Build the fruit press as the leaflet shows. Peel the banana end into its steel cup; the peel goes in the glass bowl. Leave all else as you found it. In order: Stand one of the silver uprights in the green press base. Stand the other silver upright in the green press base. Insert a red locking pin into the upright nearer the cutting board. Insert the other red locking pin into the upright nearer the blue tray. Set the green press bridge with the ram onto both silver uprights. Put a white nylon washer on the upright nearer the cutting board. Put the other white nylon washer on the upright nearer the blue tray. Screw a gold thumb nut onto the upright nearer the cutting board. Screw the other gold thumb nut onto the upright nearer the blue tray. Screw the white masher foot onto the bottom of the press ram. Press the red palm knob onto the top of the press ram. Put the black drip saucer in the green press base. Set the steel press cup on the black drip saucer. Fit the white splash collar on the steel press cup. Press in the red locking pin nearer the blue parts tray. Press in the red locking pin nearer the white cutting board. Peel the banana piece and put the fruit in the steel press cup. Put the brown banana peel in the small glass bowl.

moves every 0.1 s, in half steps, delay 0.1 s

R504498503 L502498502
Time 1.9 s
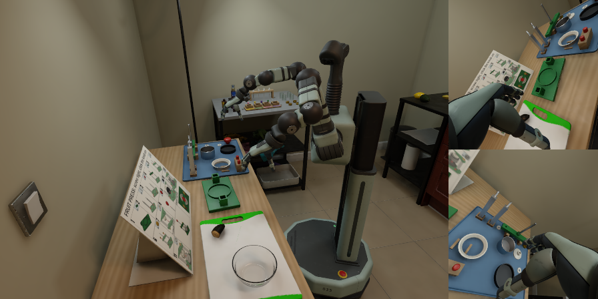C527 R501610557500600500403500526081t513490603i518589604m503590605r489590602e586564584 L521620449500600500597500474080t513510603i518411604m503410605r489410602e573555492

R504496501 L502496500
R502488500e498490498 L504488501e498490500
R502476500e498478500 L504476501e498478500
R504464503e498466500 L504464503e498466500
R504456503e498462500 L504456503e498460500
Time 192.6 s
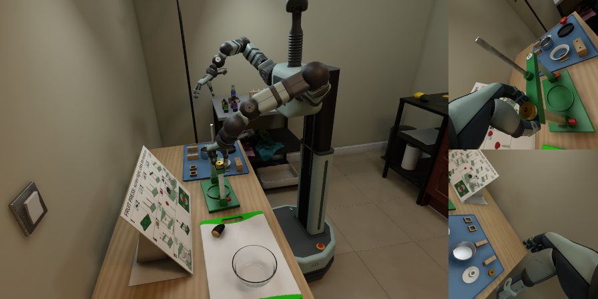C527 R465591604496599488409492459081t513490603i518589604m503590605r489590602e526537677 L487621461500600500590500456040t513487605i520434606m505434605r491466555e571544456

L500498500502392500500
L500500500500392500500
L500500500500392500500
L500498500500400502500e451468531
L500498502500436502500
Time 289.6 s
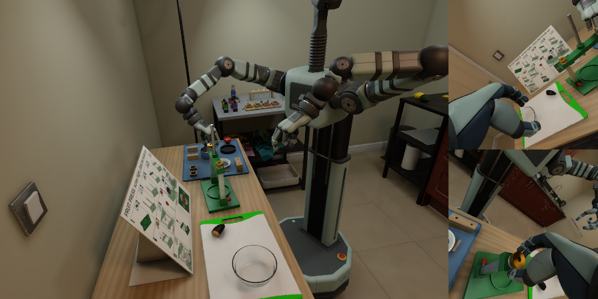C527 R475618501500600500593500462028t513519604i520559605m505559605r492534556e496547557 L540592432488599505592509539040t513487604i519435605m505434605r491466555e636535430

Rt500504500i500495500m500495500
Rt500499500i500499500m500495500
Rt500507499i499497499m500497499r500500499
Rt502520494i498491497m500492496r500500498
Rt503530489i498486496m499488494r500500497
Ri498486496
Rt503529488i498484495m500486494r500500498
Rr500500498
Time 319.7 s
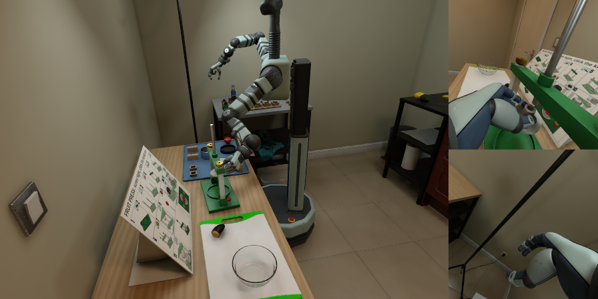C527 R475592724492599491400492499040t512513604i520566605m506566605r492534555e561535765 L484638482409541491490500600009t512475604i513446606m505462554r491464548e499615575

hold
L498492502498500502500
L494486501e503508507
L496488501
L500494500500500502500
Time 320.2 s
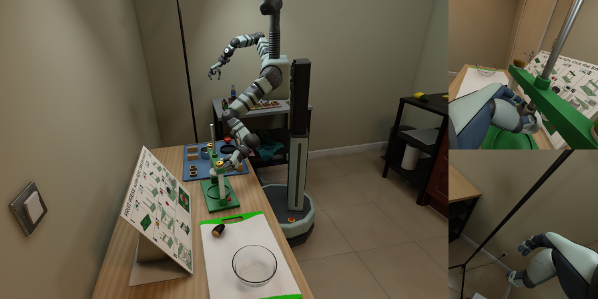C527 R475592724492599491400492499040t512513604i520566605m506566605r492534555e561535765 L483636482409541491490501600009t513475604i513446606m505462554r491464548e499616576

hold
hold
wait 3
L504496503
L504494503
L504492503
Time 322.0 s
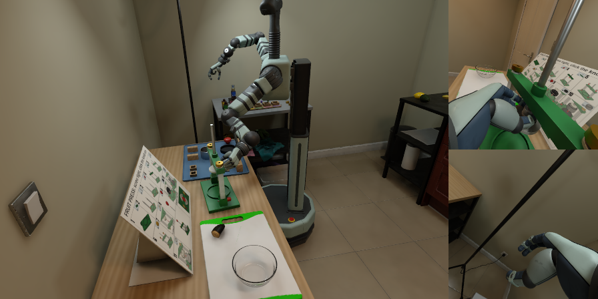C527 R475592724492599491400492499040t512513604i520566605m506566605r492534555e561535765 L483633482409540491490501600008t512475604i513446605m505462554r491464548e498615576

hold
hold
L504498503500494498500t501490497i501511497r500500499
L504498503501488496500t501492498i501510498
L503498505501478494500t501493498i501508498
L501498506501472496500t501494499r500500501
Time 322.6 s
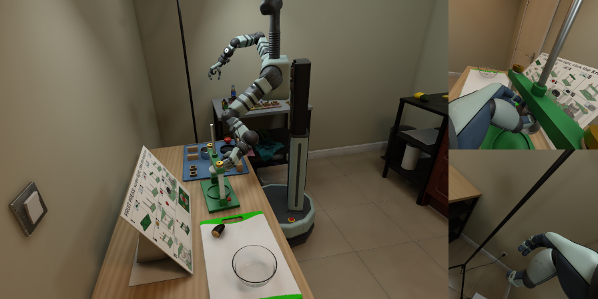C527 R475592724492599491400492499040t512513604i520566605m506566605r492534555e560535765 L483633482410542486485501599008t512475604i513446605m505463553r491464547e499618582

L501500508500468500500i501507498m500500501e516534569
L503500507497468506500t502493498i501509497e515528561
L503502507496466512500t502492498i502511497
L503502507494466513500t502491497i502513496m500500499
L501502506494468515500t501489497i502514496r500500499
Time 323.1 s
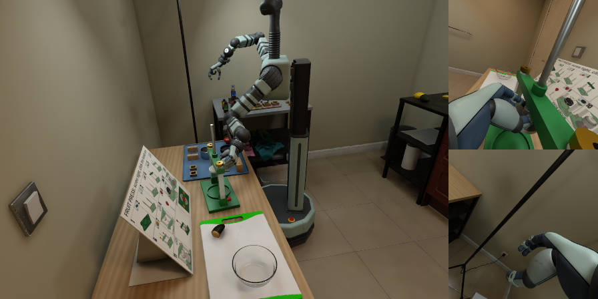C527 R475592724492599491400492499040t512513604i520566605m506566605r492534555e561535765 L483633482416537460457501591007t513474604i513446605m505463554r491464548e500622597

L501502506492468515500t501491497i501512496
L501502506490468515500t501490497i501514496
L501502508490470513500t501488496i502515495
L503500507495480509500t502487496
Li503516495
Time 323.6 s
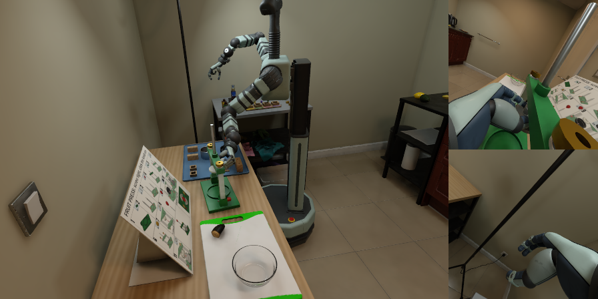C527 R475592724492599491400492499040t512513604i520566605m506566605r492534555e561535765 L482633483426523436435502576006t513473604i513446606m505463553r491464547e496618604

L504500503
hold
hold
L504502503
L504506503
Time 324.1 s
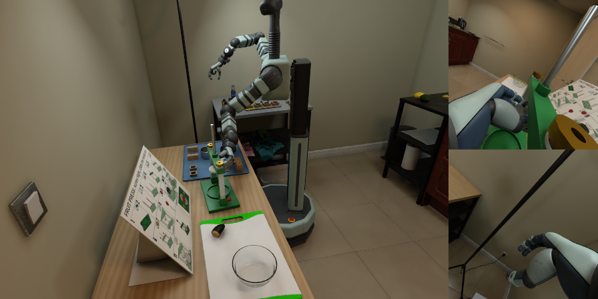C527 R475592724492599491400492499040t512513604i520566605m506566605r492534555e561535765 L482633483427522435433501575006t513473604i514446606m505463553r491464547e496618604

L504508503
L502510500
L502510500
L502510500
hold
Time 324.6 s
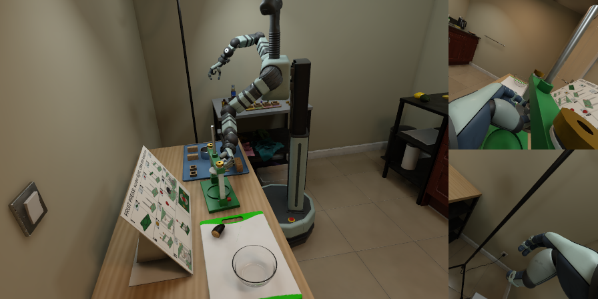C527 R475592724492599491400492499040t512513604i520566605m506566605r492534555e561535765 L482635483427522435433501575006t514473604i514446606m505463553r491464547e497619603

L502504500
hold
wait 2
L502494500
L502486500
hold
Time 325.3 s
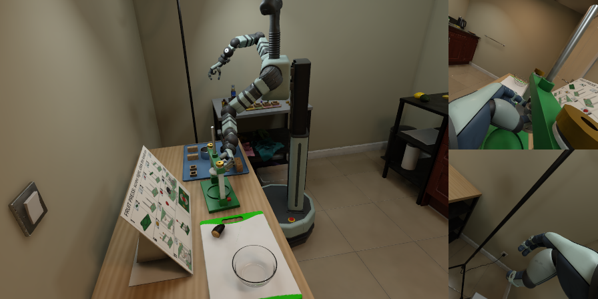C527 R475592724492599491400492499040t512513604i520566605m506566605r492534555e561535765 L482634483427522435434501575006t514473604i514446606m505463553r491464547e497618603

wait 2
Lt501490497i501512496
Lt500499501i500502500m500503509
Lt499517503i500484502m499494534r500501503
Lt499531500i502472500m499466549r501502505
Lt499530499i505470498m499446541r501501505
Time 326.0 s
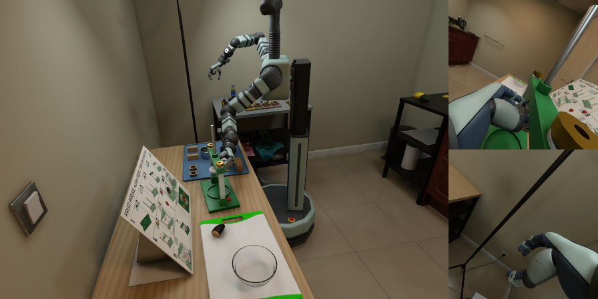C527 R475592724492599491400492499040t512513604i520566605m506566605r492534555e561535765 L483634483427522435434501575017t513481606i514437608m504465574r491465548e497618604

Lt500521497i504484498m501452520r500501505
Lt500512498i502491498m501469504r500501504
Li502496499m501487499
L502498498m500496500
Li502498499m500501500
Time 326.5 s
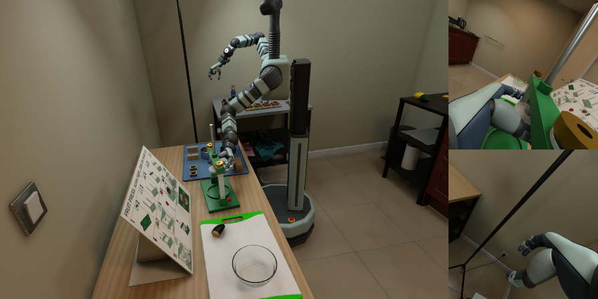C527 R475592724492599491400492499040t512513604i520566605m506566605r492534555e561535765 L482634483427522435434501575080t513510603i519412605m505409605r492467555e497618603

L502504498500502500500t500497501i501504501m500505500
L505516495502506498500t500493501i500505501m500506500
L505518491505522491500t500491501i500507501m500505500
L506506487511546483500i500505500m500505500
L506496485512564477500i500503500m500505500
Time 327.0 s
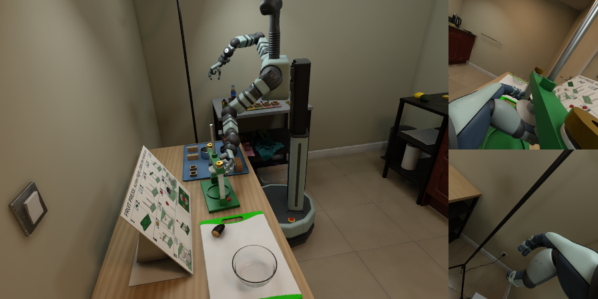C527 R475592724492599491400492499040t512513604i520566605m506566605r492534555e561535765 L482637482422528444442501582073t513502605i520418606m505415605r492467555e500623599

L506494487510572477500t500498500i500499500m500502500
L506498489506568485500t500493500i500503500m500504500r500499499
L505502491502560498500t500501500i500501500m500502500r500500501
L503502492501554508500r500500501
L503500494500546512500
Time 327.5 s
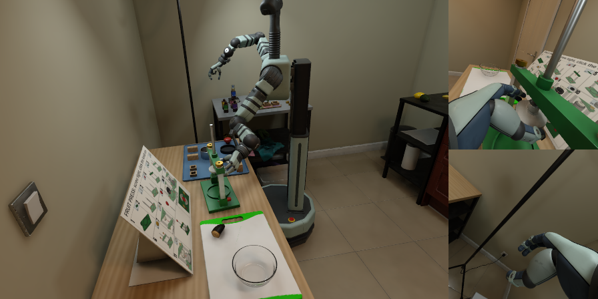C527 R475592724492599491400492499040t512513604i520566605m506566605r492534555e561535765 L483637481409540495495500600066t513500604i520421606m505420605r492466555e510626570

L503498496500540512500
L503494494500534512500e558490426
L503492494500530512500e592516443
L502498498502530510500e613524450
L504502501505526509500e593510458
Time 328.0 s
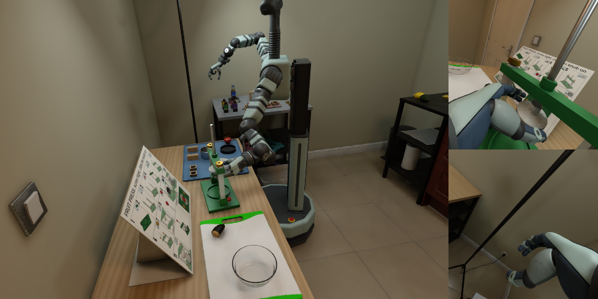C527 R475592724492599491400492499040t512513604i520566605m506566605r492534555e560535765 L483637480409532525527501596068t513502604i520421606m505421605r492466556e530626552

L502502498503518507500
L500500498503514507500e539486472
L500500498501512504500
L502500498501512504500
L505498497501512504500
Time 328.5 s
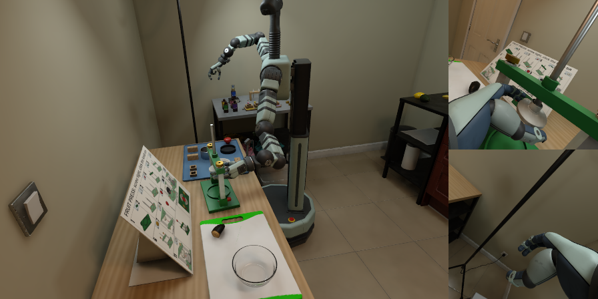C527 R475592724492599491400492499040t512513604i520566605m506566605r492534555e560535765 L483637480412526541542500591068t513502604i520421606m505421605r492466556e542622543

L505498497503512505500m500499500
L503500496502512502500
L507506481500504498500e525458467
L507508481502504498500e507470479
L498498498505514505500m499495499e496484489
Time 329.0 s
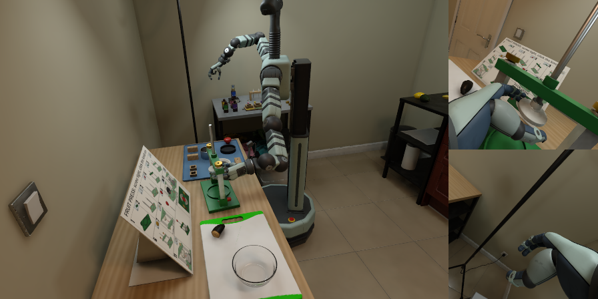C527 R475592725492599491400492500040t512513604i520566605m506566605r492534555e560535765 L484638479416525548550500587065t513502604i520421606m507426606r492466556e548614536

L493496503505516509500m498491499
L496498499m499493499
Lm499495499
L505498497
hold
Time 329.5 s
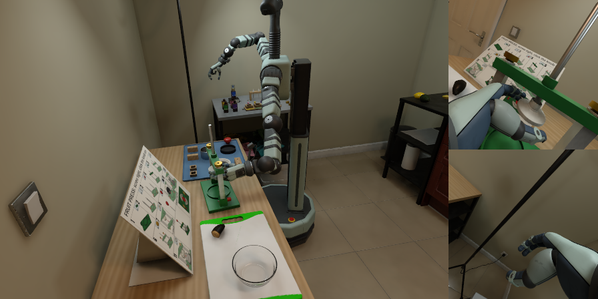C527 R475592724492599491400492499040t512513604i520566605m506566605r492534555e560535765 L483637481419521554556501583069t513502604i520421606m505420605r492466556e548613535

L505500495502498498500
L507500495501492496500
L502498498497486493500
L498492498495484493500m499498499e424524537
L498488500493482493500e397502537
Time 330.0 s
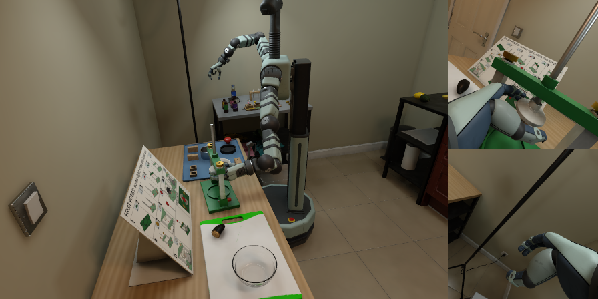C527 R475592724492599491400492499040t512513604i520566605m506566605r492534555e560535765 L482638480416524549550500587069t513502604i520421606m505418605r492466556e539617540

L502494502497486495500m500499500e415488528
L506500503m501499500
L506502503
Lm501502500
hold
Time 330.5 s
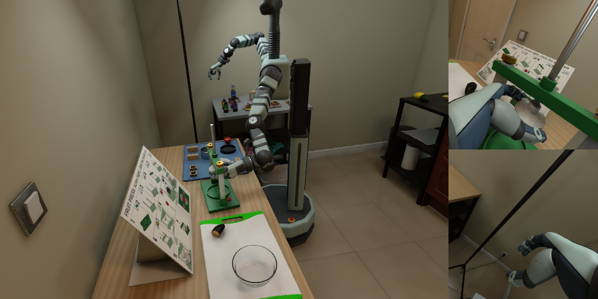C527 R475592724492599491400492499040t512513604i520566605m506566605r492534555e560535765 L482637480413527542543501590069t513502604i520421606m505418605r492466556e528616543

hold
Lm500501501
L499498504
hold
L502498502
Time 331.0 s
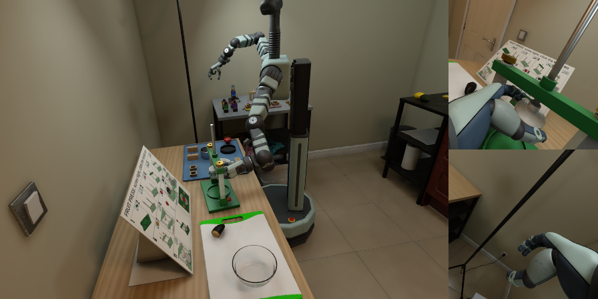C527 R475592724492599491400492499040t512513604i520566605m506566605r492534555e560535765 L482637480413528542543501590068t513502604i520421606m505420606r492466556e528616543

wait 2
L504498503t500497500i500501500m500502500
L503498505500498498500t500495500i500504500m500504500
L503498505t500495500e485496504
Lt500495500i500504500m500504500e483494504
L502498502500496498500t499500500i500504500m500505500
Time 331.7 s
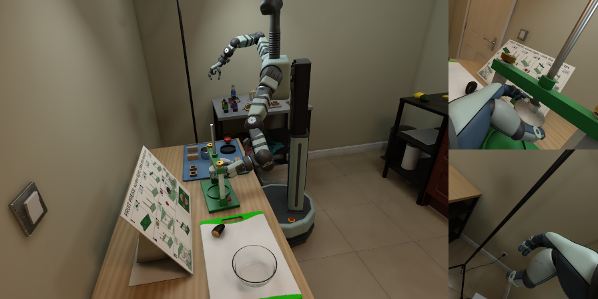C527 R475592724492599491400492499040t512513604i520566605m506566605r492534555e560535765 L482637481413528541543500590060t513497604i520424606m505424606r492466556e526615544

L502498502499492496500t500501500i500504500e468490513
L503498505498478490500i500504500m500505500
L503498507496464483500i500504500m500505500e419498565
L502494510495458479500i501500500m500505500
L502492510495456479500i500499500m500506500
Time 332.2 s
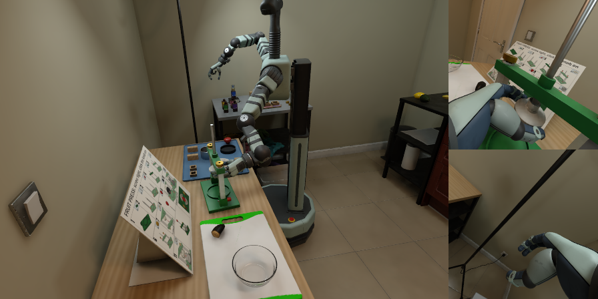C527 R475592723492599491400492499040t512513604i520566605m506566605r492534555e560535765 L482638481410537524525498597056t513498604i520429606m505431606r492466556e511615556

L505492507495456479500m500506500e480570618
L507494505497454479500m500506500e522592621
L507494505498454486500i500499500m500506500e556594608
L505496507499452494500m500506499e571580590
L503498507500450500500m500507499
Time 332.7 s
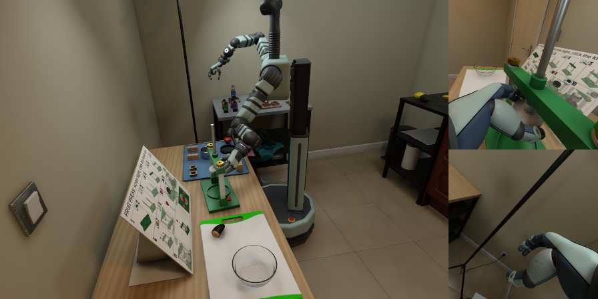C527 R475592724492599491400492499040t512513604i520566605m506566605r492534555e561535765 L482637481416551484481500598053t513498604i520427606m505438606r492466556e516635583

L502500510497446506500m500508499
L502502512492438515500i500499500
L504502513489438519500m501508499
L502502510490452515500t500492501i500502500m500505498r500500499
L502498500501510496500t500484500i499507500m500507497r500500498
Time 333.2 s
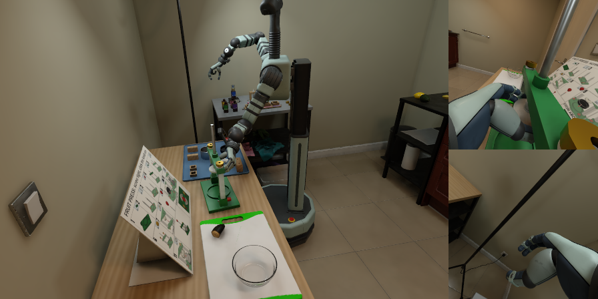C527 R475592724492599491400492499040t512513604i520566605m506566605r492534555e560535765 L482637482426540446441499580051t513498604i520426606m505442606r492466556e515636597

Lt501478498i499510499m500510495r500500497
Li499511500
Lt500480498i499511500m500509497r500500498
Lt500480498r500500498
L500496500500500500500t500485499i500508500m500506499
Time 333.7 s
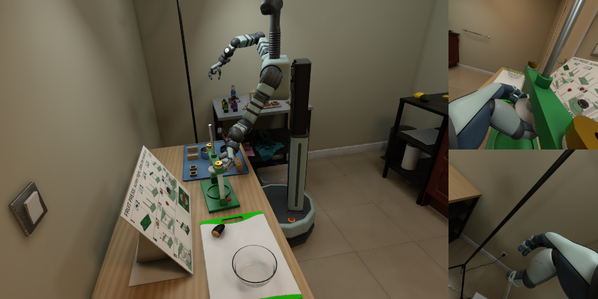C527 R475592724492599491400492499040t512513604i520566605m506566605r492534555e560535765 L482637482423543453448500585045t513494605i520427606m504445604r492466552e518637595

Lt500495500i500503500m501502499r500500501
L502498498500502500500t500501500i500499500m501500500
Lm500500499
L502498500500504498500t501500500i500499500m500499500
L502498498501508496500t501500500i500499500
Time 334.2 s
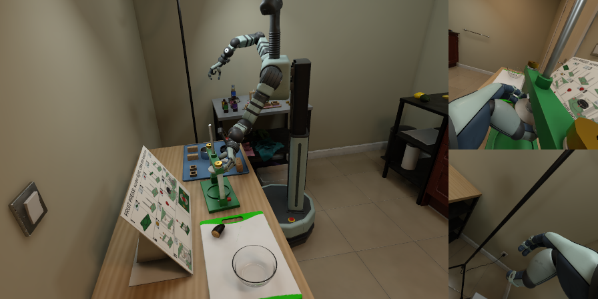C527 R475592724492599491400492499040t512513604i520566605m506566605r492534555e560535765 L482637482423543454448499586048t513496605i520426606m504444604r492466553e518638594

L505498495503516494500t500502500i500497500m501497500
L505496493503532490500t500507500i500493500m501490500r500500501
L503494490504548488500t499510500i500491500m501481500r500500502
L505496491501550492500t499506500i500495500m502476499e491484438
L505500493500546502500t499501500i500499500m502476498
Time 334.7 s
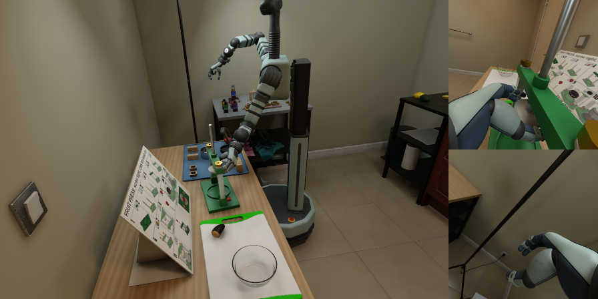C527 R475592724492599491400492499040t512513604i520566605m506566605r492534555e561535765 L482636481417550476472500596068t513505605i520417606m505430605r492466554e521638584

L501504496501544508500t500497500i500502500m501490500r500500501
L500504498500546514500t500497500i500502500m499501501
L501502496501550520500t500497500i500502500m499506502
L501500494500552524500m499505501e556468383
L503498494503548523500e587480396
